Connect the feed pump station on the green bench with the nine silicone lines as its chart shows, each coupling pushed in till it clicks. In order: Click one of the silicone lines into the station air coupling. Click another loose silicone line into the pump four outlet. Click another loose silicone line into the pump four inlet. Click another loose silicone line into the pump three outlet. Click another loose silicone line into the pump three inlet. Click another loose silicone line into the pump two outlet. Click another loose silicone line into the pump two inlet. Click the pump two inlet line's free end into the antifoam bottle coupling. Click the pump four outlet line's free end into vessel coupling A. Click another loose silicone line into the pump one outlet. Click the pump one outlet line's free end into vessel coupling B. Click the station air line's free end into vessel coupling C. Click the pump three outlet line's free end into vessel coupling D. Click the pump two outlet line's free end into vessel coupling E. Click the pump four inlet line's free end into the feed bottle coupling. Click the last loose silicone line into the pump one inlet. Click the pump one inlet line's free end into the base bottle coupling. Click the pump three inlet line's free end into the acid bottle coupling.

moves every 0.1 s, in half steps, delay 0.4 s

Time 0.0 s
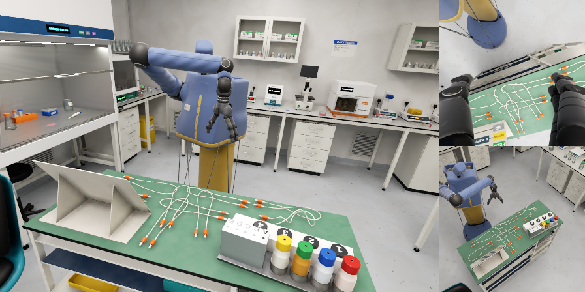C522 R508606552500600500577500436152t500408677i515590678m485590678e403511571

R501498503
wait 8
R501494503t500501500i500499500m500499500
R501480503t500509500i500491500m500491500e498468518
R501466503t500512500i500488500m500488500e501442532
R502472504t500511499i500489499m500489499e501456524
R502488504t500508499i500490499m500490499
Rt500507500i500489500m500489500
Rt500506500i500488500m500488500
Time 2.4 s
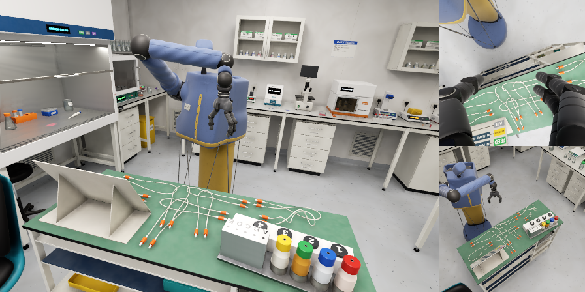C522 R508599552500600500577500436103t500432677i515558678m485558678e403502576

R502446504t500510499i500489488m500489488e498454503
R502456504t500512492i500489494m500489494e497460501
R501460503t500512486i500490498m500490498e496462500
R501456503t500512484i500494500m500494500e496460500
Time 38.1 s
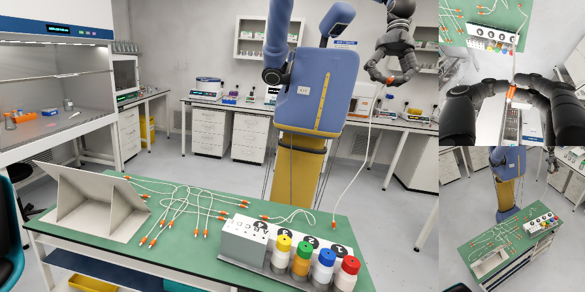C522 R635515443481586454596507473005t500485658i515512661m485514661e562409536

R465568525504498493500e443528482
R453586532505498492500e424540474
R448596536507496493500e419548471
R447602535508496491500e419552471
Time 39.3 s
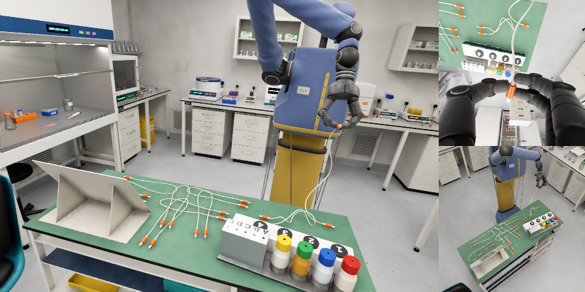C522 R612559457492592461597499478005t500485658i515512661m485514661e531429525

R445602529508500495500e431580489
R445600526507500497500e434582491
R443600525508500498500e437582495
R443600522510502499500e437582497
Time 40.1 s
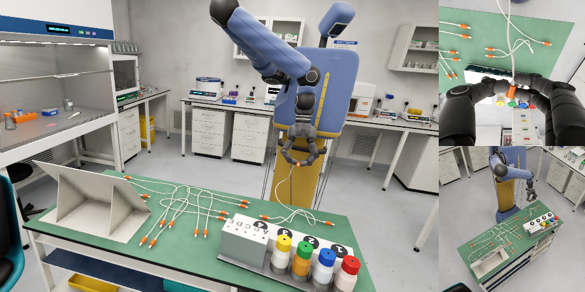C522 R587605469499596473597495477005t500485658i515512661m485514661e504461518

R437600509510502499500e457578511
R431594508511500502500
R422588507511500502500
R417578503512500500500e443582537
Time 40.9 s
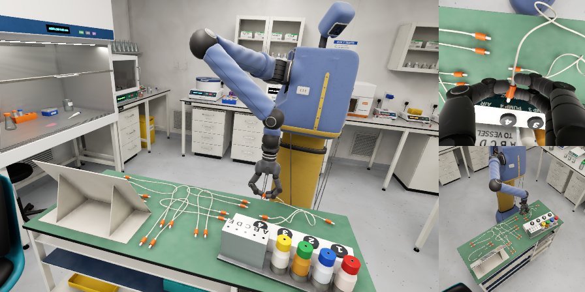C522 R556651474499599490597498475005t500485658i515512661m485514661e485493521

R485522469e498538499
R496506483e502516497
hold
hold
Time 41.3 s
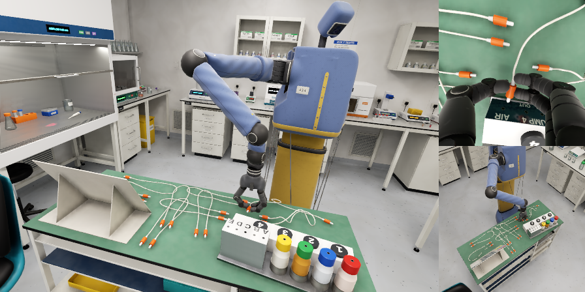C522 R541665468499600497597500476005t500485658i515512661m485514661e475513527

hold
hold
R498500499503498499500
R495504497507496497500
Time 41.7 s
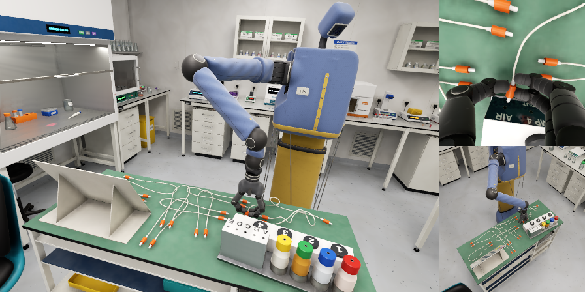C522 R540667465498600497597501476005t500485658i515512661m485514661e475519526

R494502491
R496498488
R496496488
R498496489
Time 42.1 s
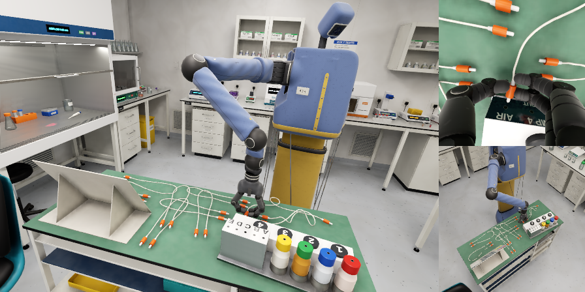C522 R539667465499600498597501477005t500485658i515512661m485514661e475518526

R498496489
R499496490
R499496490
R498498492
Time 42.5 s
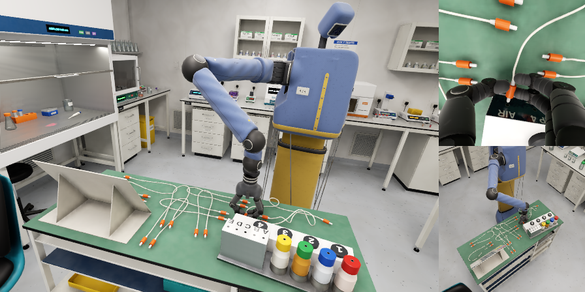C522 R537668462500600500597500477005t500485658i515512661m485514661e476519526

hold
R501496498
hold
hold
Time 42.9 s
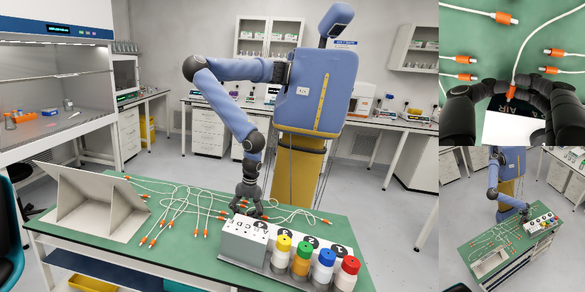C522 R537668460500600500597500477005t500485658i515512661m485514661e477519525

hold
R500496496
R499496490
R497496486
R496496488
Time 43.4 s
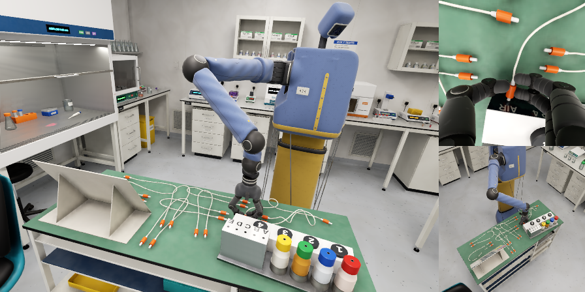C522 R536668460500600500597500477006t500485658i515512661m485514661e477519525

R497496486
R496496483e503496495
hold
hold
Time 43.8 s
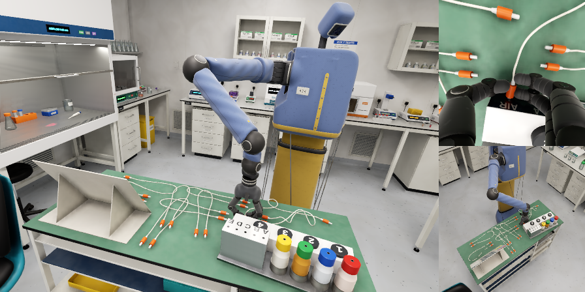C522 R536668458500600500597500477006t500485658i515512661m485514661e477519524

R500496496
R502496501
hold
hold
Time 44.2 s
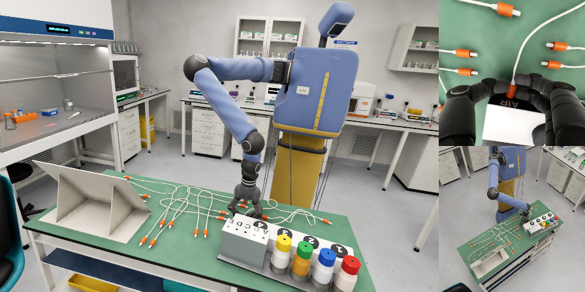C522 R535668457500600500597500477006t500485658i515513661m485514661e478519524

R503496502
R504496505
hold
hold
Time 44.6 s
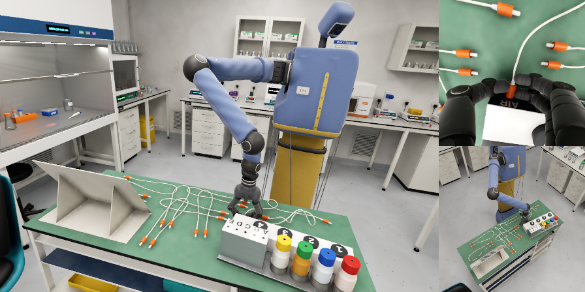C522 R535668457500600500597500477006t500485658i515512661m485514661e477519524

R505496503t500514491i500488492m500487492
R503496502t500505496i500497496m500495496
Rt500495499i500507498m500505498
Rt500491500i500510499m500508499
R505488503t500490501i500510500m500508499
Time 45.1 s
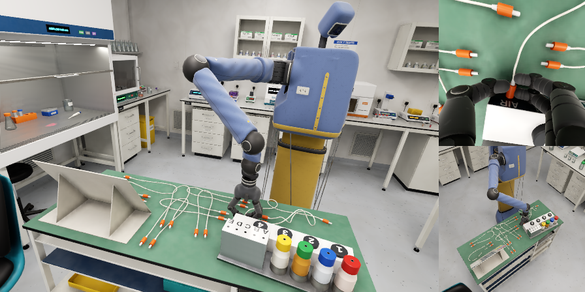C522 R535668457500600500597500477005t500485658i515512661m485514661e477519524

R504478505t500494501i500506501
R505466508m500502500
R507458512i500500501
R507450514t500501500i500499500e491470513
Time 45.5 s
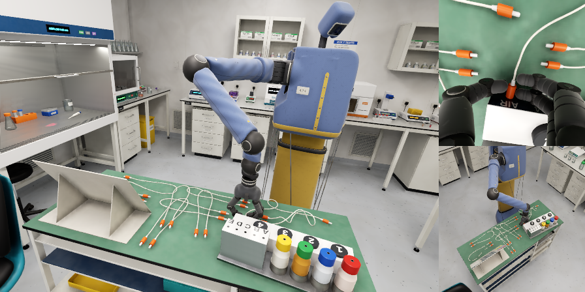C522 R536668458500600500597500477014t500481658i515517659m485518660e477519524

R507446514e495464511
R508448513
R507456512
R504474505
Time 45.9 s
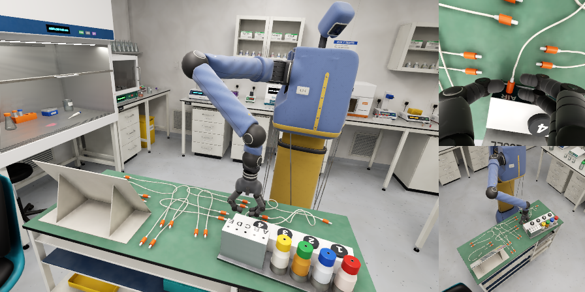C522 R536660459500600499597500477025t500475658i515523660m485523660e476515526

R503490502
hold
hold
R508498503500508500500
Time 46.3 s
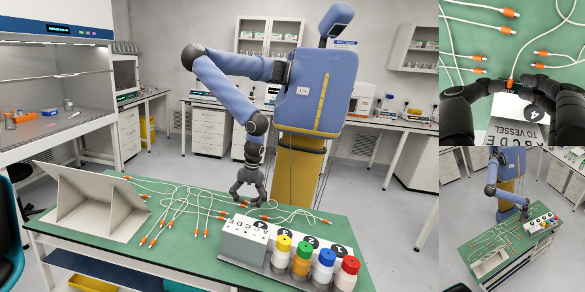C522 R537650462500600499597500477024t500476658i515522660m485523660e474508529

R513500506500518500500
R517504511500534500500
R523508512500548500500e500522496
R528510516502556501500
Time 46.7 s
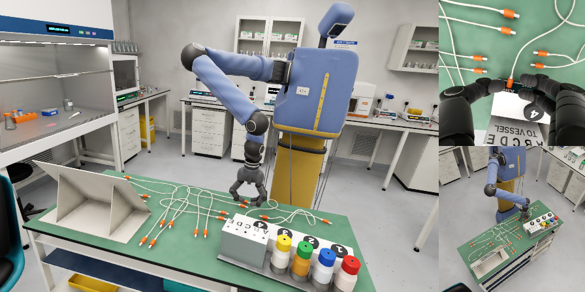C522 R537650462500600500597500477024t500476658i515522660m485523660e474507529

R531508515502560501500
R530510517500562500500
R530510517500562500500e498528499
R530508517500560500500e503526495
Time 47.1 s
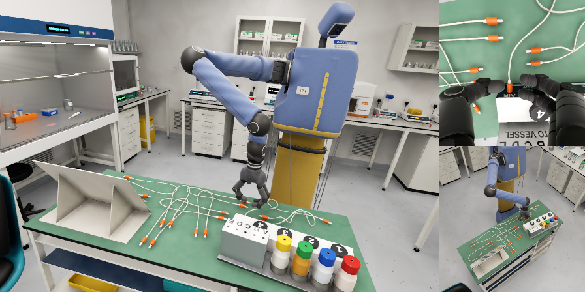C522 R540652463500600500589500455024t500476658i515522660m485523660e474510529

R530508517500560500500e503524495
R530510517501560498500
R531508515501560498500
R528510516502558501500
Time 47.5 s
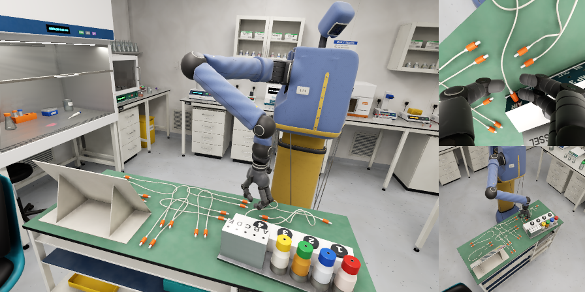C522 R546654466500600500560500420024t500476658i515522660m485523660e475516527

R525506514502554501500e502524497
R521506511500540500500e501514498
R515504510500526500500
R508500505500512500500
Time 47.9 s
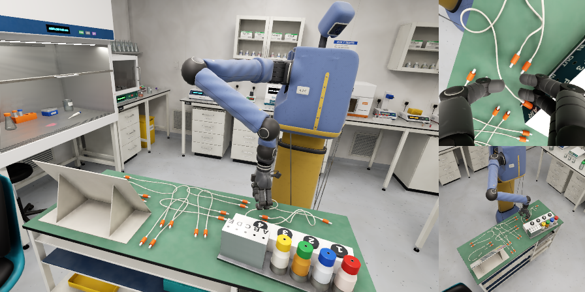C522 R553657470500600500513500401024t500476658i515522660m485523660e475522526

R503498502500504500500
hold
hold
R518522498491500503500
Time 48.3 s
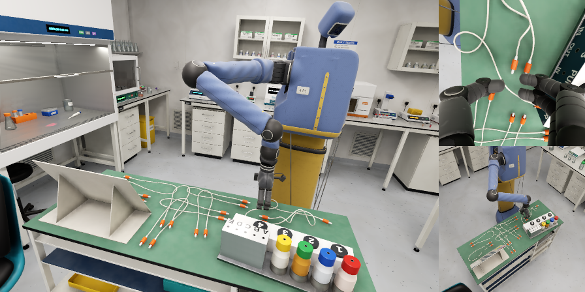C522 R556658472500600501487501401024t500476658i515522660m485523660e476525525

R535546494482502505500
R544560495481504507500
R542556494481504507500e521548478
R528546497e516538486
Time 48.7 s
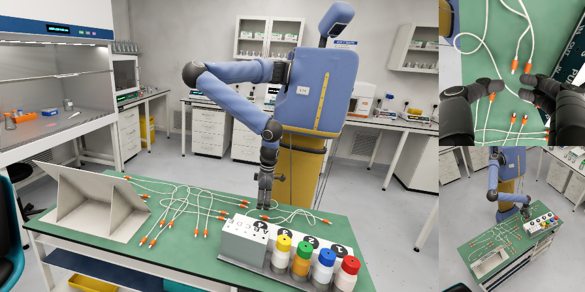C522 R556658472500600501485501401024t500476658i515522660m485523660e476525525

R512530500494500501500e503524499
R502518504
R501510506
R503504509
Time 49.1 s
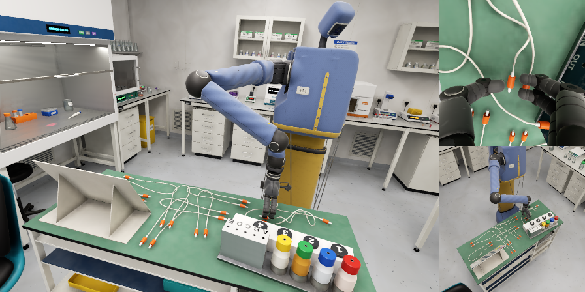C522 R564670470496599488483488402024t500476658i515522660m485523660e481535520

R507500514
R510498518
R510498518503500499500
R506500516508500498500
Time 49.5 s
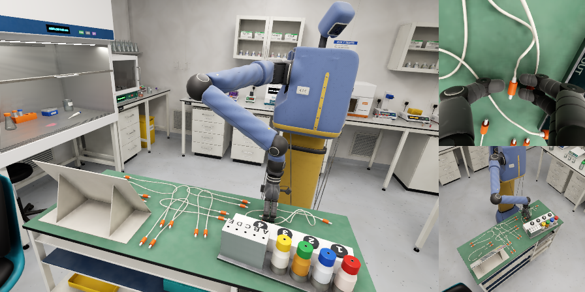C522 R565675470495599486483485402024t500476658i515522660m485523660e482538520

R507500514512500496500
R507502512515500495500
R505502510515500495500
R503500502511500498500
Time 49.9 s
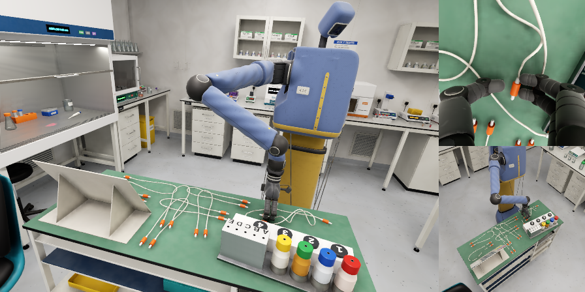C522 R566675473496599487483486402024t500476658i515522660m485523660e481539520

R502500497507500497500
hold
R503500502
R503500502
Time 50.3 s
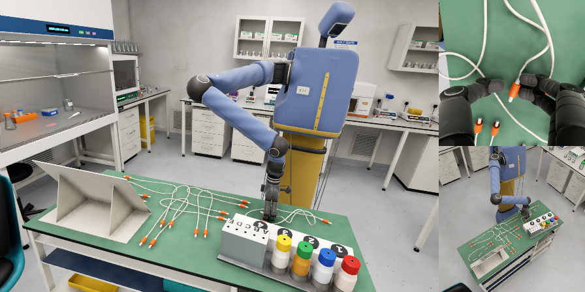C522 R567676476499600497483496401024t500476658i515522660m485523660e482540520

hold
hold
R501500498502520501500t500501500i500499500m500499500e501500498
R499500497502536501500t500505500i500495500m500495500
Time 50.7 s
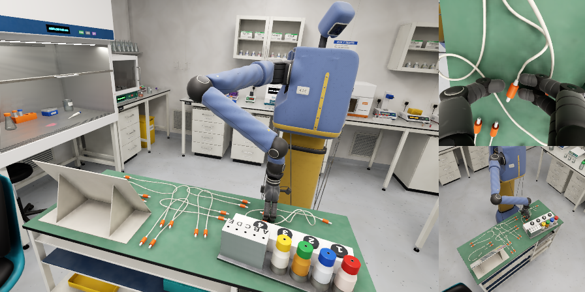C522 R567677476500600500483500401024t500476658i515522660m485523660e482540520

R501500498500526500500
R502500501i500495500
R501500503499502502500t500503500i500495500m500496500
Rm500496500
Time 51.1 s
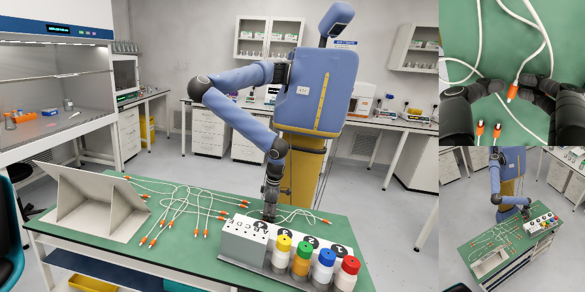C522 R567677476500600500477500403023t500476658i515522660m485522660e483540519

Rt500503501i500496501m500496501
Rt500498500i500496500m500499500
Rt500499500i500500501
R502498501t500506497i500495498m500495498
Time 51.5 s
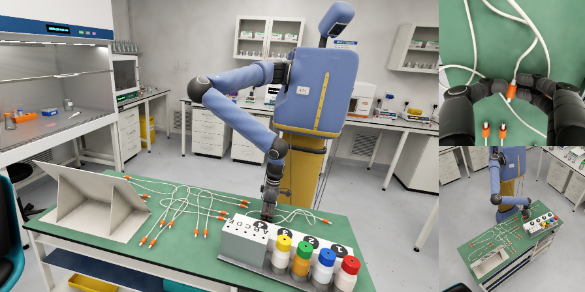C522 R566677476500600500466500406012t500482658i515516660m485517659e482541520

R503492502t500513494i500491495m500491496
R504484500t500516491i500488493m500487494
R503472499t500515491i500487493
R502464501t500512493i500490495m500490495
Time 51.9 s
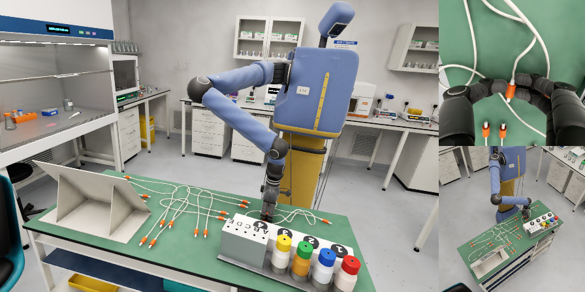C522 R566677475500600500466500406011t500481658i515513660m485515660e482541520

R502460504t500510495i500491496m500491496
R503462502
R503474499t500511494
hold
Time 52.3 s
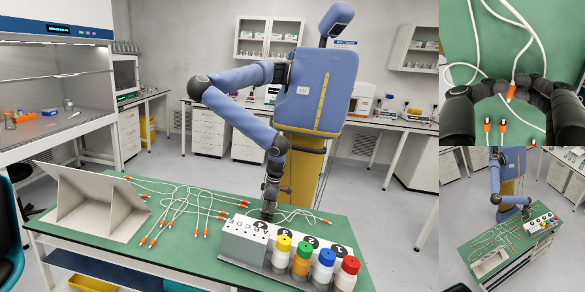C522 R566673475500600499466499406006t500484658i515512659m485514659e482539520

hold
hold
hold
R503480502e496486502
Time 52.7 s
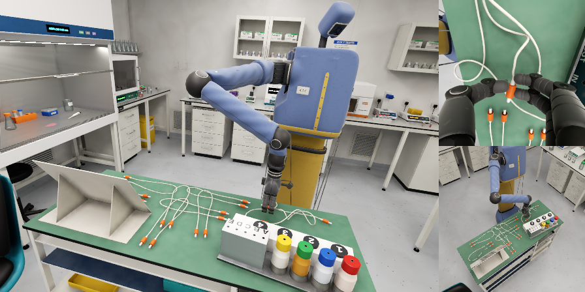C522 R566667475500600499466499406007t500484658i515512660m485514660e481535521

R507460500500496500500e498470499
R524432489494484501500e507452490
R543412478491470503500
R556402469488464504500
R563400465488462504500t500512493m500490495e536434466
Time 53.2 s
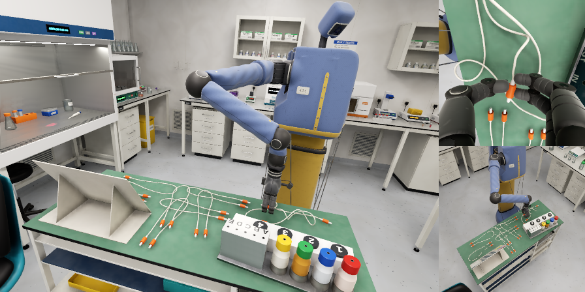C522 R566667475500600500466500406007t500484658i515512660m485514660e481534520

R566400464488460507500t500511494e544426462
R569400464490460508500e548426462
R569400464489460510500e552428464
R567400463489460510500e554426468
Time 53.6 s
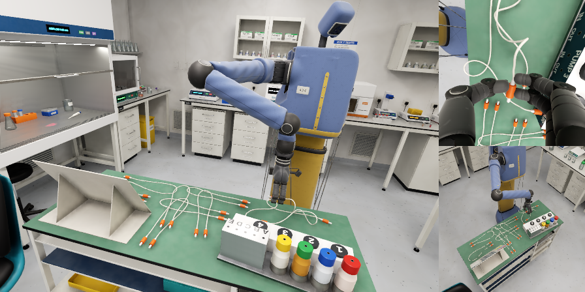C522 R574649471499600493484493401007t500484658i515512660m485514660e484522516

R569400464489460510500e556422472
R568402465490460512500t500512493i500489494m500489495e560424474
R567400463490462515500t500514492i500488494m500488494
R566402461490462515500t500515491i500487493m500486493
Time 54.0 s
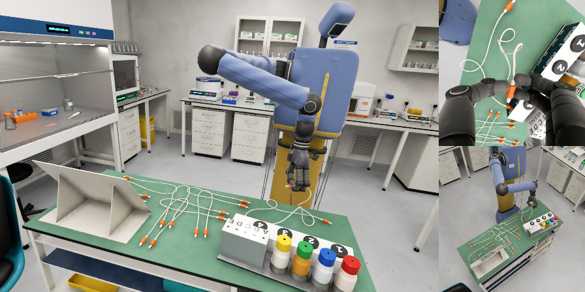C522 R586630463497599485511486402006t500484658i515512660m485514660e496506507

R568402458492462516500
R566402457492462516500e570426488
R566402457494462517500e572424492
R564402453492462519500e573430495
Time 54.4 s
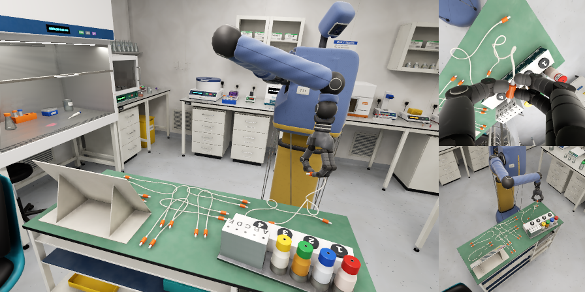C522 R600609455494597476541480411006t500484658i515512660m485514660e510488501

R561402454491464521500e572432499
R559400453493464522500e573432505
R555396455495464523500e570432510
R549394458495464523500e567434515
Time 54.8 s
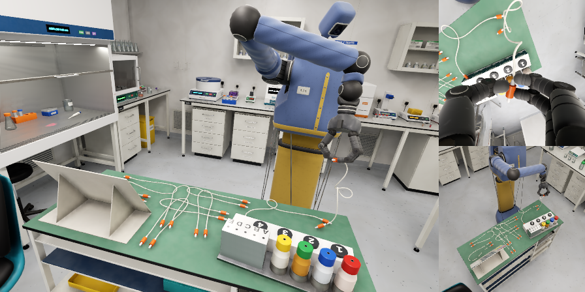C522 R613588445491594468566482427006t500484658i515512660m485514660e526471498

R538398463495468523500e556436520
R528406471496472521500e549440524
R522420476496480514500e547428538
R516434482497490508500e546422547
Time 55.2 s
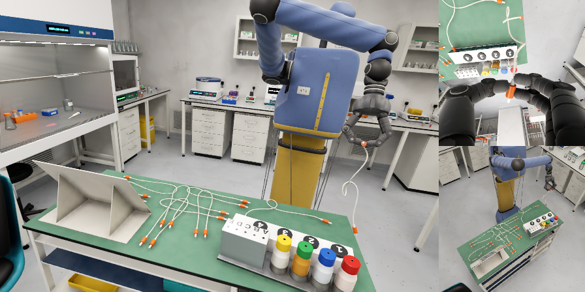C522 R626567434486591461586491449006t500484658i515512660m485514660e542456499

R511454490500496504500e535442537
R508468495t500514492i500488494m500488494e522462529
R504470498t500511494i500491495m500490496e518462531
R503464499e518456535
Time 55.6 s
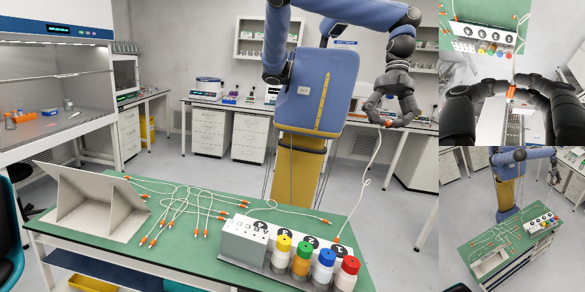C522 R633544425481587455596506472006t500484658i515512660m485514660e554440505

R503460502t500512493i500490494m500489495e510466528
R502460504t500511494i500490495m500490495e501482520
R503462502e499488516
R503464502e509476523
